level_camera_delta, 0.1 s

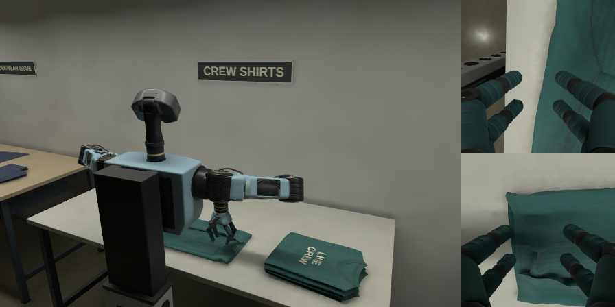R -49 774 1255, 0 100 0, -89 0 45, 52, tips 18 -34 131, 19 34 131, -19 34 131, -19 -34 131. L -374 735 1380, -12 95 -28, 31 30 90, 34, tips 19 26 131, 19 -25 131, -19 -25 131, -19 25 131. Base. Camera 865, 0 30 95, 100 2 0

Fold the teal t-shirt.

R479500506500500500501t500500500i500501500r500499500 L500500500500500500501t500500500i500500500r500500500 B501485500
